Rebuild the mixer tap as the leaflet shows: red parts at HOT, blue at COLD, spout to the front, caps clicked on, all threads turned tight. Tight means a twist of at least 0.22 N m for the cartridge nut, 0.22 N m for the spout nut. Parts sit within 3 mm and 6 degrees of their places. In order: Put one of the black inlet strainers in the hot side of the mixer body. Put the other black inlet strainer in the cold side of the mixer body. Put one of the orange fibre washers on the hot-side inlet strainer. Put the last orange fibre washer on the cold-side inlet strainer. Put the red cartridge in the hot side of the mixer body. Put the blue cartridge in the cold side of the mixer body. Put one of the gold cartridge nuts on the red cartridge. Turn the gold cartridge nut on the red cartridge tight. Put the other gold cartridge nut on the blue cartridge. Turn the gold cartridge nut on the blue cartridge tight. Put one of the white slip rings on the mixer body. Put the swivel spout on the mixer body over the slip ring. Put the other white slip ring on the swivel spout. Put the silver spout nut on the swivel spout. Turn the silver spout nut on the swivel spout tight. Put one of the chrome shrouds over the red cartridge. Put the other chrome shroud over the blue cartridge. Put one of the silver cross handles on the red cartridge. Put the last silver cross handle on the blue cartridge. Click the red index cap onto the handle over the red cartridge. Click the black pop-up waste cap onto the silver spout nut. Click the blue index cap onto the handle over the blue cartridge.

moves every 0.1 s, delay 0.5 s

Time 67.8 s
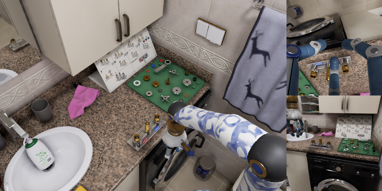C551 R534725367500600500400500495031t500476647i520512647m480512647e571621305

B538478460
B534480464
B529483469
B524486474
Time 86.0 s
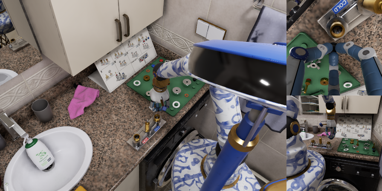C551 R523741426499600501406499533007t500488646i510505645m489505646e560627376

hold
R500504500
R499509500
R499512500
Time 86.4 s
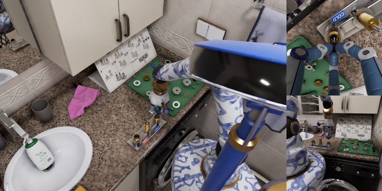C551 R523740422499600500403499525007t500488646i510505645m489505646e562626373

R499513500
R499512500e491505503
R500510500
R500507500
R501504501
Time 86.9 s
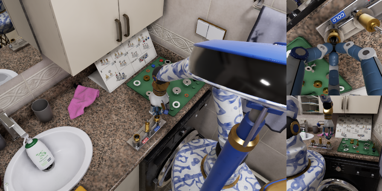C551 R522742422499600500403499526007t500488646i510505645m489505646e561627374

R500501500
hold
hold
hold
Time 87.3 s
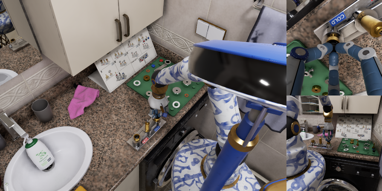C551 R522747422499600500403499526007t500488646i510505645m489505646e557628375

Rt500505497i492496496m509496495
Rt500500499i498499499m503500498
Rt500495501i505503501m497503500
Rt500493501i507504501m494505501
hold
Rt500495501
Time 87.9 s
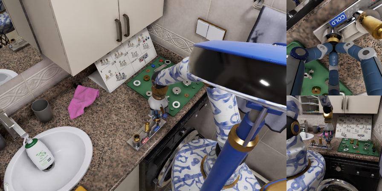C551 R522748422499600500403499526007t500488646i510505645m489505646e557629376

hold
Rt500499500
R500498500t500501500
R500493500t500501500
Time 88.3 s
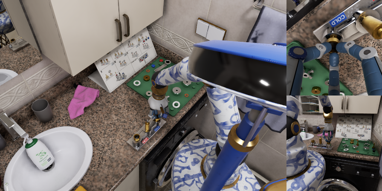C551 R522748422499600500403499526013t500485646i513507646m487507646e557629376

R502488502t500499500i502501500m498501500
R506484505500499500500t500498500
R511485511500497500500
R517491517500496500500
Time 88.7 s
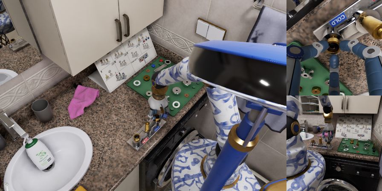C551 R522748422499600500403499526022t500480647i516509646m483510647e557629376

R524499525500495499500
R531504532500495499500
R537507538500495500500
R542509543500494500500
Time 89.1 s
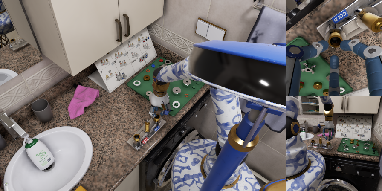C551 R524743424499600500403499524025t500479647i518510646m482510647e560627374

R543509544501494500500
R541509543501495500500
R538508539501495500500
R533507533501494499500
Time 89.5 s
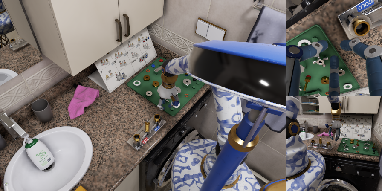C551 R535742435500600500402500517026t500479647i518510646m482511647e562628378

R527505527501494499500
R521504521501495500500e504509514
R516503515501495500500
R510502509
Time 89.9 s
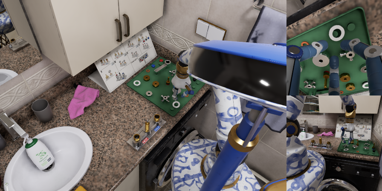C551 R553746454499600500400499509026t500479647i518510646m481511647e565632391

R505500505500498500500
hold
R500500501
hold
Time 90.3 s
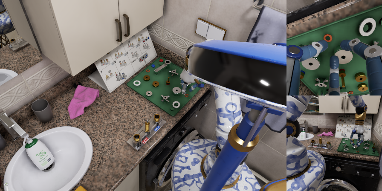C551 R564749465500600500400500500026t500479647i518510646m481511647e569637400

hold
R500503500t500499500i501501500m499501500
R500507500
R499513501t500499500
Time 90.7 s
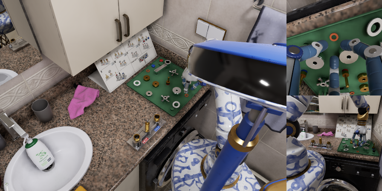C551 R566749467500600500400500498026t500479647i518510646m481511647e570638402

R499518501t500499500
R500519500
R500517499
R500514499
R500511500
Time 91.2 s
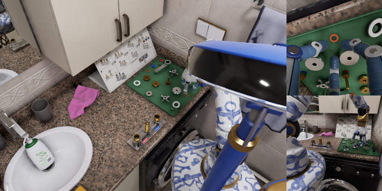C551 R566751467500600500400500498028t500478647i519511647m481511647e569639402

R500507500
R500504500
R500502500
Rt500503500i498499500m502498500
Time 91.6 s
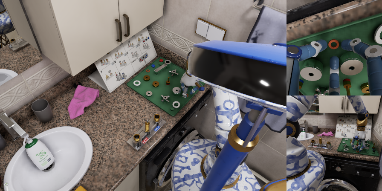C551 R566759467500600500400500498029t500477647i519511647m481512647e569642406

Rt500505500i496498500m504497500
hold
Rt500505500i496498500m504497500
Rt500505500i496498500m504498500
Rt500505500i496498500m504498500
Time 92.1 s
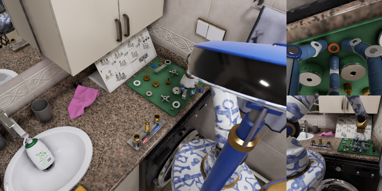C551 R566761467500600500400500498029t500478647i519511647m481511647e569644408

Rt500505500i496497500m504498500
Rt500501500i499499500m501500500
Rt500503498i495497497m505497497
Rt500505497i493496496m507496496
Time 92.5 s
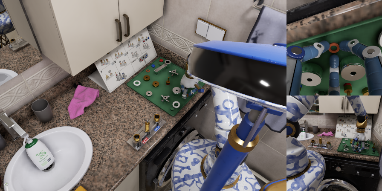C551 R566761467500600500400500498020t500483647i516509647m484509646e569644408

hold
Rt500505498
Rt500503499i494497497m506497497
Rt500504498i492496496m508496496
Ri491495496m509495496
Rt500505497i491495495m509495495
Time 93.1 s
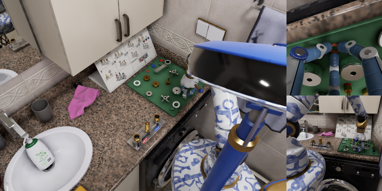C551 R566761467500600500400500498011t500487646i512507646m488507646e569644408

R501501500
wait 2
R500500500
R500499500
R500497500
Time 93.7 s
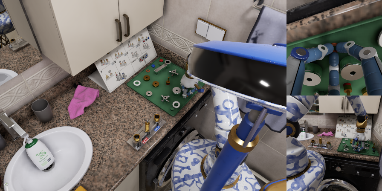C551 R566761467500600500400500497007t500490645i511506646m489505645e569644408

R500494500
R500491499
R497486496
R493482493
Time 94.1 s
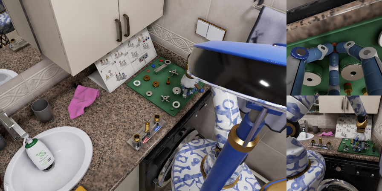C551 R566761467500600500400500498007t500490645i511506645m489505645e569644408

R486481485500499500500
R479482477500498500500
R470481467
R464481460500499500500
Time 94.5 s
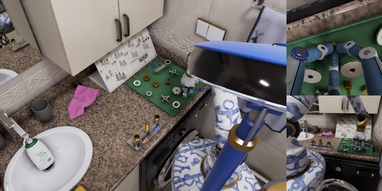C551 R566759467500600500400500498007t500490645i511506645m489505645e569643407

R460480456500498500500
R458480454499498500500
R456479453
R456479453499498500500
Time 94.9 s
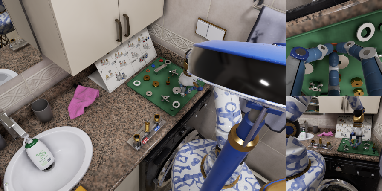C551 R560751461500600501400500496007t500490645i511506645m489505645e568637399

R456479453499498500500
R457480454
R458482456499499500500
R459484457499498500500
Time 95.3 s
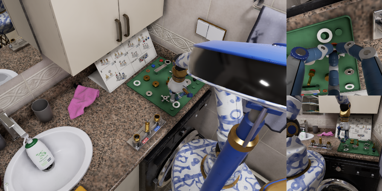C551 R543743443500600502400500494007t500490645i511506645m489505645e566629383

R462492459499498500500
R466500463499498501500
R470510467499498501500
R474517473
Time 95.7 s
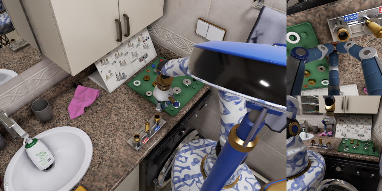C551 R525734423500600501400500492007t500490645i511506645m489505645e566625371

R480520479499499500500e480505500
R485517484499498501500
R491512489
R495507494
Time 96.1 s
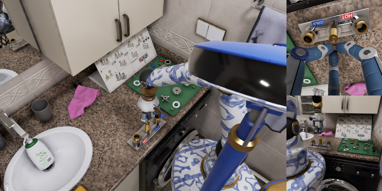C551 R510730407500600501401500490007t500490645i511506645m489505645e564624366

R498503498
hold
hold
hold
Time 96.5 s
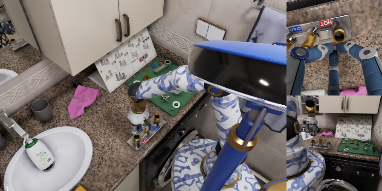C551 R499738396500600500401500487007t500490645i511506645m489505645e556626366

hold
hold
hold
hold
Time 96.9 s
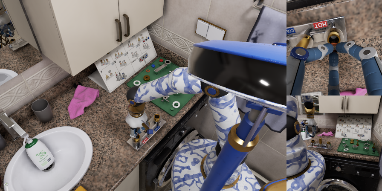C551 R498740394499600500401499487007t500490645i511506645m489505645e555627366

R500504501
R500508501
R500512500
R500514500
R500512500
R500510500
R500506500
R500503500
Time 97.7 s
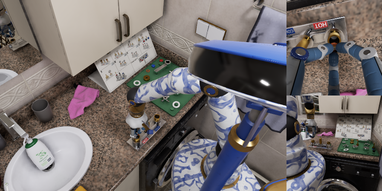C551 R498742394499600500401499487007t500490645i511506645m489505645e554627367

hold
hold
R500500500
hold
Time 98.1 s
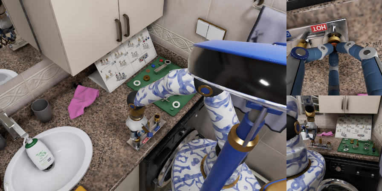C551 R498747394499600500401499487007t500490645i511506645m489505645e551629368

Rt500505498
Rt500502499i495497497m506498497
Rt500496501i501501500m500502500
Rt500492502i505503501m495504501
Rt500492502i506504502m494505502
Rt500493501m495503501
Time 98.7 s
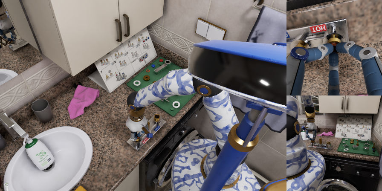C551 R498748394499600500401499487007t500490645i511506645m489505645e550629369

Rt500497500m497502501
hold
hold
R500495500
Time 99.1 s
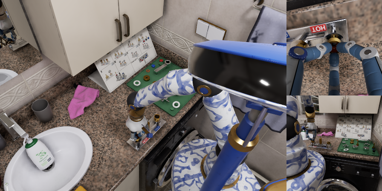C551 R498748394499600500401499487013t500485646i513507646m487507646e550629369

R500489500t500498500i503502500m497502500
R501480501500499500500t500492500i508504500m493504500
R502472502t500487501i512507500m488507500
R506468506500499499500t500486500i512507500m488507500
R510470511500498499500m491505500
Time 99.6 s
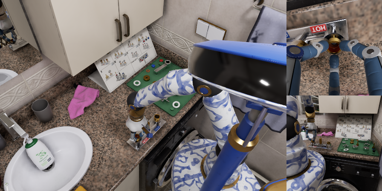C551 R498748394499600500401499487022t500480646i516509647m484509647e550629369

R517477518500497500500
R524485525500497500500
R532492534500497499500
R537498541500497499500
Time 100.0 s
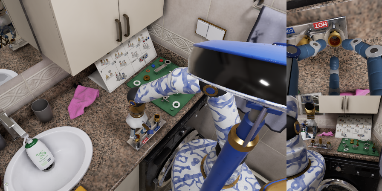C551 R498740395499600500401499486036t500473647i522513647m478513647e555627366

R540506544500497500500
R542514545501497500500
R542521544501497499500
R541526543501497499500
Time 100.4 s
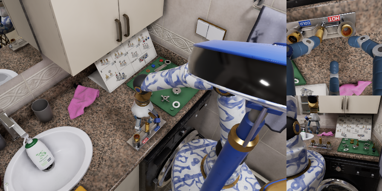C551 R505730402499600500402499482055t500464646i531518647m469518647e563624365

R539528542
R538527540501497500500
R533524535501497500500e496512528
R528520530501497499500
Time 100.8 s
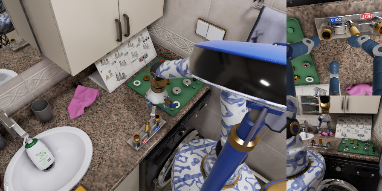C551 R522732420499600500403499478056t500464646i531518647m469518647e567624370

R522516524501497499500
R517512519501497500500
R512509512
R507505507501499500500
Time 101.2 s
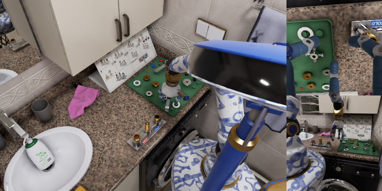C551 R539743438499600500404499473056t500464646i531518647m469518647e565628382

R503502503
hold
hold
hold
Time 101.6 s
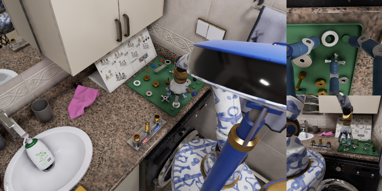C551 R549751449500600500405500469056t500464646i531518647m469518647e565633392

R500504500
R500508500
R500512500
R500515500
R500515500
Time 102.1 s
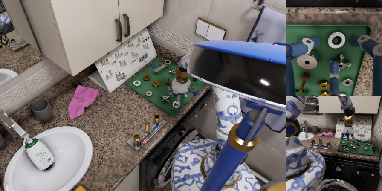C551 R551752451500600501405500468056t500464646i531518647m469518647e566634393

R500511500
R500508499
R500504500
R501502499
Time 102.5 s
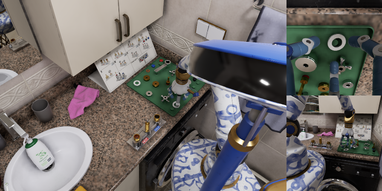C551 R551754451500600501405500468056t500464646i531518647m469518647e565635395

R502500498
R504500495
R507500491
R508500487
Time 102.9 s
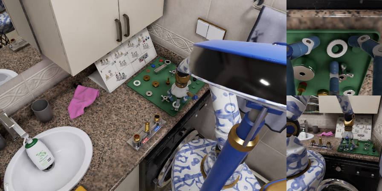C551 R551761451500600501405500468056t500464646i531518647m469518647e564637398

R510500482
R511500478i501500500
R513500476t500498501i502500500
R514500474
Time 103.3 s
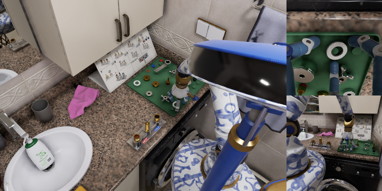C551 R552761450500600501405500468055t500464646i531518647m469518647e564637398

R513500474i501500500
R513500475
R513500476
R511501478
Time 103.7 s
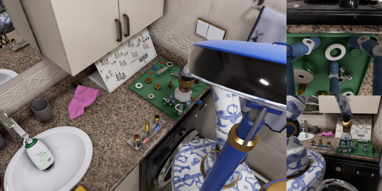C551 R555761444500600502405500467054t500465646i530518647m469518647e567634394

R510501480
R508500484
R507500487
R505500491t500498500
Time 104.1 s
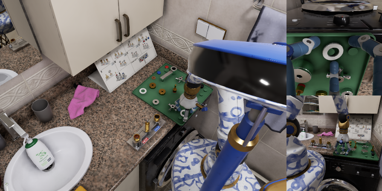C551 R561761433500600502405500468056t500464647i531518647m469518647e570630389

R503500494
hold
hold
R499500500
